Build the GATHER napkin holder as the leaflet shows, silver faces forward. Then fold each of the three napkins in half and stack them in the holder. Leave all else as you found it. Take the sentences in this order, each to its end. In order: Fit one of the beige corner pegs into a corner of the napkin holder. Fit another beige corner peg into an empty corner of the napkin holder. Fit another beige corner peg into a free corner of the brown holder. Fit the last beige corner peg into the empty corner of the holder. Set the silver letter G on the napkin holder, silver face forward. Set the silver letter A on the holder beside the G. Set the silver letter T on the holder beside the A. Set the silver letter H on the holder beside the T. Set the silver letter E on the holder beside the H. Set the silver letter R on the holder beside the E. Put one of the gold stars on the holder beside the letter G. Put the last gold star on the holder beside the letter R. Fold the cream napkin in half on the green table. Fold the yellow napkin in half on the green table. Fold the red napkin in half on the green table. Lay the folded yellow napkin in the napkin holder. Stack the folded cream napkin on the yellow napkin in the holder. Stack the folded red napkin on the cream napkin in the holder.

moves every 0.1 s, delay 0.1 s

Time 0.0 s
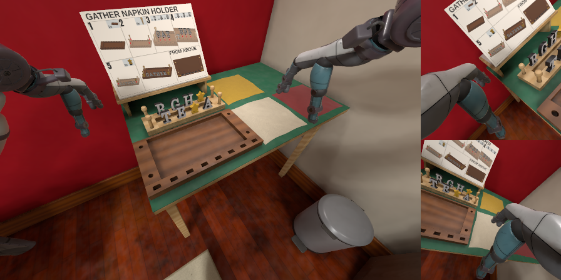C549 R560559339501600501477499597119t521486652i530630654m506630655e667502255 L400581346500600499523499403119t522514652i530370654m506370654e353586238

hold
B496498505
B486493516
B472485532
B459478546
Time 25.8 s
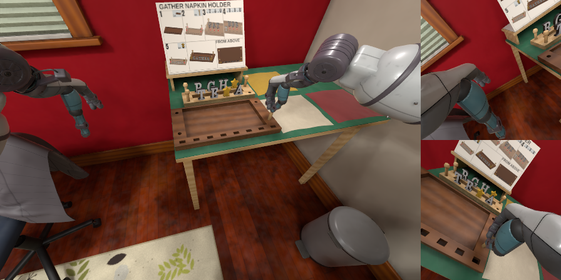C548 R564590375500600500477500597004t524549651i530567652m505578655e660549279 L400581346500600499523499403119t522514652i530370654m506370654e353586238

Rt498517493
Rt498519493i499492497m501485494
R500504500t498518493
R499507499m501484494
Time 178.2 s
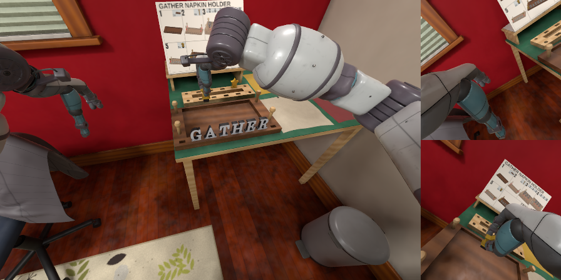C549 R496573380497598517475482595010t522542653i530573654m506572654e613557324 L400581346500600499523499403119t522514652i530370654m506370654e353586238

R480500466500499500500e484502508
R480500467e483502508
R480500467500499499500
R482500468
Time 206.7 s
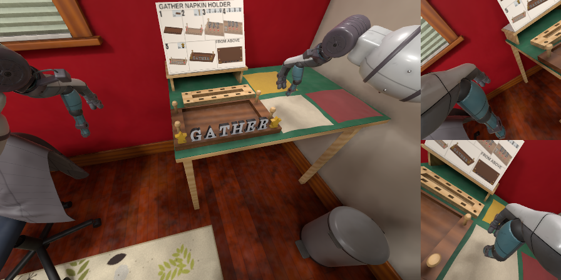C549 R585585403499600502477498597036t521530653i530586654m506586654e657548284 L400581346500600499523499403119t522514652i530370654m506370654e353586238

R520510529
R518512526
R515514522502501500500
R512516517
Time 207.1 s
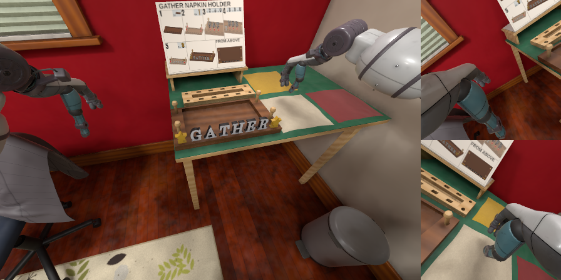C549 R593589415499600502477497597036t521530653i530586654m506586654e654549289 L400581346500600499523499403119t522514652i530370654m506370654e353586238

R509515513
R506512510
R503507505
hold
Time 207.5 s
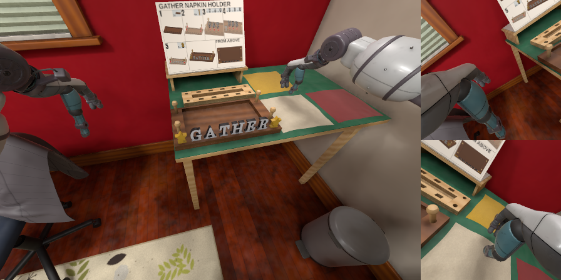C549 R597594421499600504477496597036t521530653i530586654m506586654e652552291 L400581346500600499523499403119t522514652i530370654m506370654e353586238

R500500500
hold
hold
R499504500
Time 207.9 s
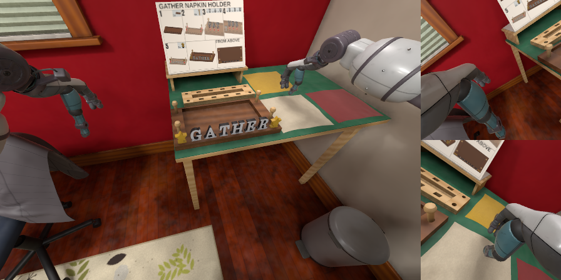C548 R597595422499600504477496597036t521530653i530586654m506586654e652552291 L400581346500600499523499403119t522514652i530370654m506370654e353586238

R499509500
R499514499
R499517499
R499519499
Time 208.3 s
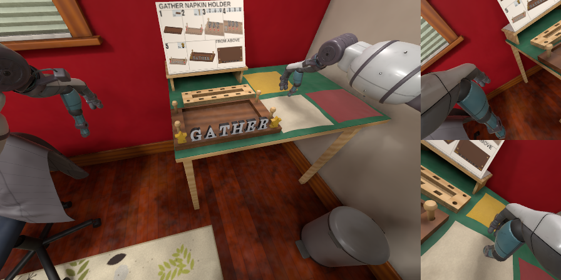C549 R597598422499600504477496597036t521530653i530586654m506586654e652553291 L400581346500600499523499403119t522514652i530370654m506370654e353586238

R499518500
R500516500e500501500
R500512500
R500506500
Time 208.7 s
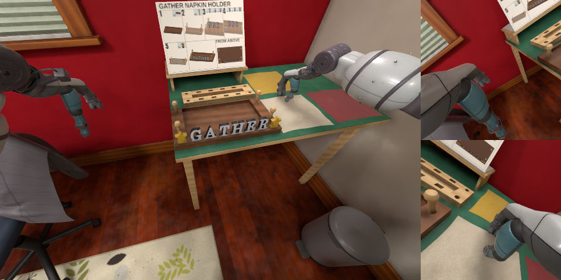C549 R597606421499600504477496597036t521530653i530586654m506586654e652554290 L400581346500600499523499403119t522514652i530370654m506370654e353586238

hold
R500500500
hold
hold
R500501500
R500503500
R500504500
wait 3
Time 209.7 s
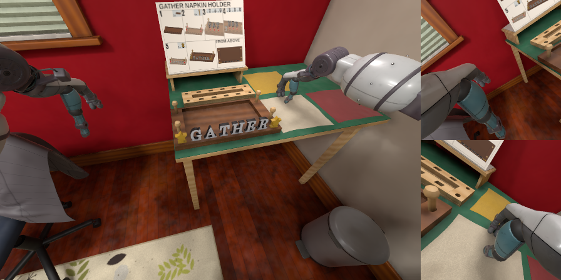C548 R597607421499600504477496597036t521530653i530586654m506586654e652555291 L400581346500600499523499403119t522514652i530370654m506370654e353586238

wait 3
Rt500503500i500497500m500497500
Rt500505500i500496500m500495500
Ri500496500m500495500
Rt500505500i500496500m500495500
R500505501t500506500i500496500m500495500
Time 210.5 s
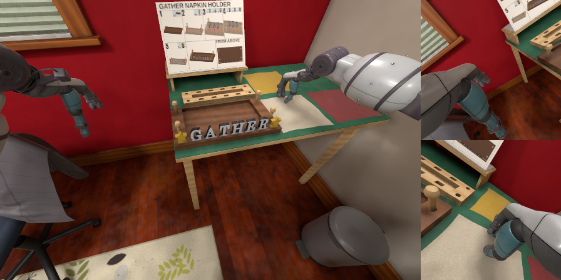C548 R597607421499600504477496597031t521531654i530583654m506582654e652555291 L400581346500600499523499403119t522514652i530370654m506370654e353586238

Rt500506500i500496500m500495500
R500505501t500508499i500496500m500495500
R500504501t500509499i500496500m500495500
Rt500509499i500496500m500495500
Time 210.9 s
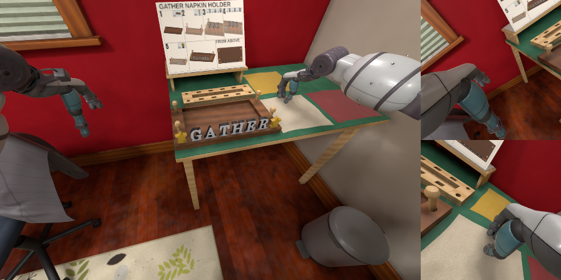C548 R597607421499600504477496597024t521532654i530578654m506576655e652555291 L400581346500600499523499403119t522514652i530370654m506370654e353586238

Rt501508499i500496500m500495500
Rt501509499i500495500m500495500
Ri500495500m500495500
Rt500508499i500495500m500495500
